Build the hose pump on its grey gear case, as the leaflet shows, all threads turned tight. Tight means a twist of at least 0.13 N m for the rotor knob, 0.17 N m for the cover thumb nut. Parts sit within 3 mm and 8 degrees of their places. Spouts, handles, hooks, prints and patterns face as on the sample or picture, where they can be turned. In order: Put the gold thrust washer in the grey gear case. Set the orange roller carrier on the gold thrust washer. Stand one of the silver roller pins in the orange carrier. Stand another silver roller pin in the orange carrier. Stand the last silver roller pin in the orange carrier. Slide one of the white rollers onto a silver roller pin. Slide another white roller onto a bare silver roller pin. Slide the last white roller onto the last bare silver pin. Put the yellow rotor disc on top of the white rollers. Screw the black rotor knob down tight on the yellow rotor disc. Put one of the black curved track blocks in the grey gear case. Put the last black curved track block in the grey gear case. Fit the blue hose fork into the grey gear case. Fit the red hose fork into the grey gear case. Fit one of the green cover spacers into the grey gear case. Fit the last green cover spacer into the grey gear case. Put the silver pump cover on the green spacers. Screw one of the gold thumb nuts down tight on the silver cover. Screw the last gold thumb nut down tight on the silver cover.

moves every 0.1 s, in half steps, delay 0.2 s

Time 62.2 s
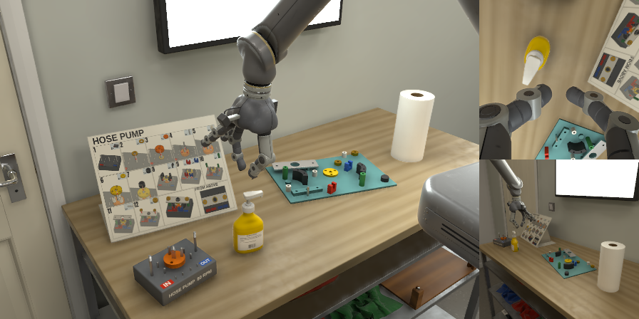C528 R505628486490599503433491574017t500479676i530625657m500519678r470624657e568493437

R575500579507474494500
R575500579507476494500
R573508580507476494500e517502531
R573518578509478495500
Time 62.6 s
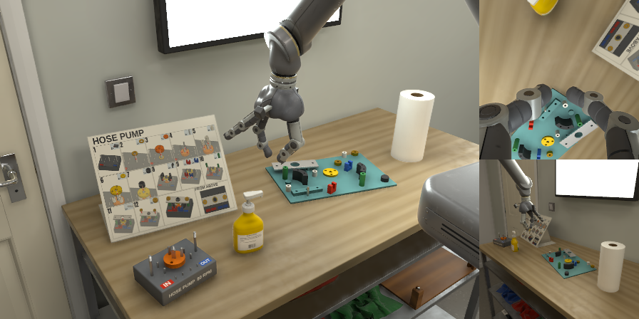C528 R522628504493600506419491559017t500479676i530624657m500519678r470624657e575492445

R569536572509478495500
R563554566507478496500
R551572557507480496500
R538584541508482498500
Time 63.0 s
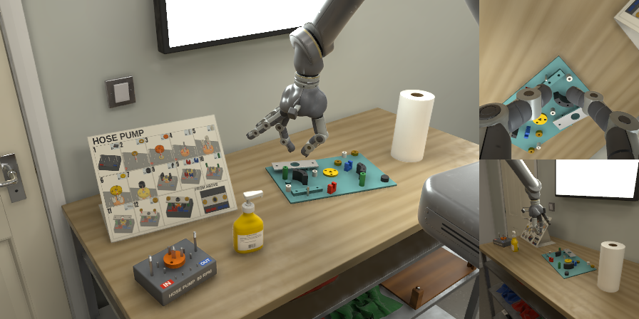C528 R538634520495599510410491543017t500479676i530624658m500519678r470624657e579494453

R525584524506484498500
R514578513506486498500
R506562507506490500500
R502546501504492501500
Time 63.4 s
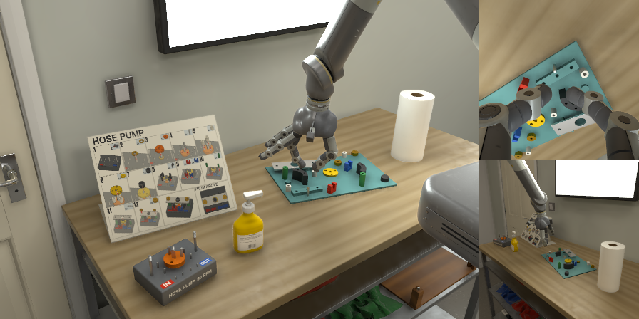C528 R546651528496599514405492530017t500479676i530624658m500519678r470624657e578503466

R501524498
hold
hold
hold
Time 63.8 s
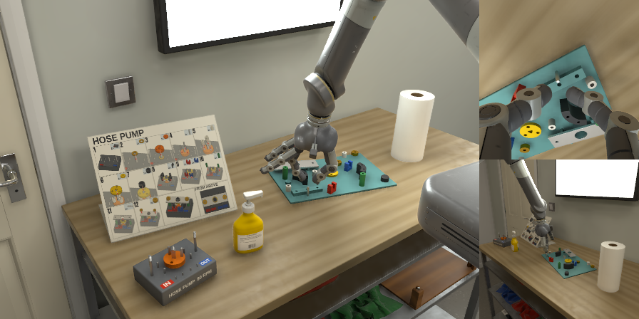C528 R546660529495599516404491525017t500479676i530624658m500519678r470624657e576509471

R499512502
R499524502
R500530500
R500528500
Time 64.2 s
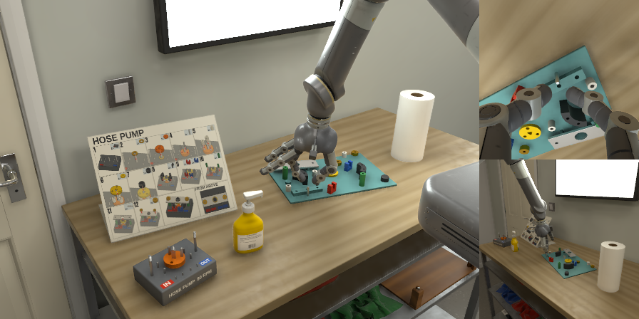C528 R546662529495599516404491525017t500479676i530624658m500519678r470624657e576509471

R500522500
R500518500
hold
R500502500
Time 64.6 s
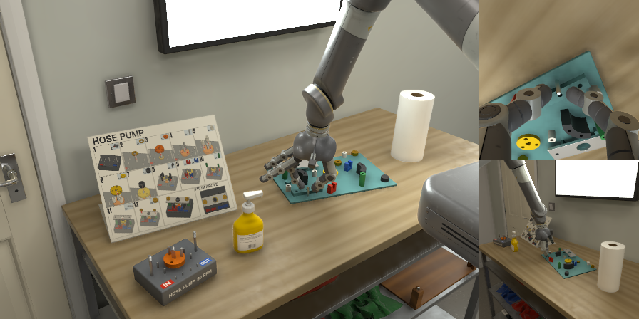C528 R546667529495599516404491525017t500479676i530624658m500519678r470624657e574513474

hold
hold
Rt500505500m500494500
hold
Rt500505500m500494500
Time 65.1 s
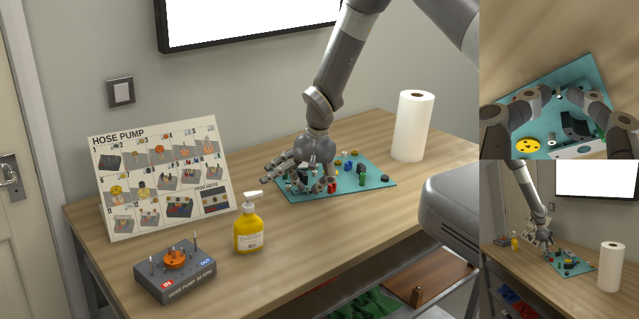C528 R546668529495599516404491525017t500479676i530624658m500519678r470624657e574514475

Rt500505500m500494500
Rt500505500m500494500
Rt500501499m500498499
R501500498t500507497i500499501m500488494r500497502
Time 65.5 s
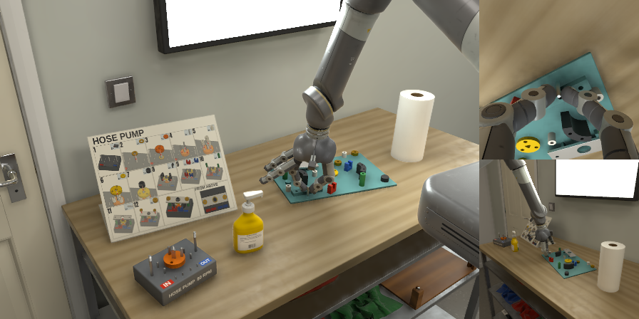C528 R546668529495599516404491525004t500485676i530624658m500512679r470624657e574514474

Rt500515493i500495504m500476488r500493506
R500500500t500521490i500492507m500469483r500492506
Rt500520490i500492506m500471483r500492506
R500490500t500520490i500492506m500470483r500492506
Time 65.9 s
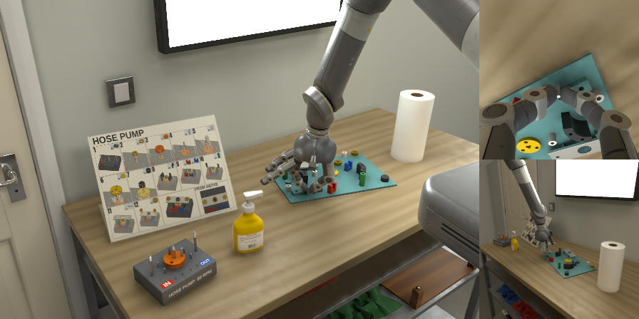C528 R546668529495599516404491525000t500486676i530621661m500510678r470620661e574514474

R500470500i500492506r500492505
R500448500i500492505r500492505
R499432498i500493505r500492505
R492418494r500492505
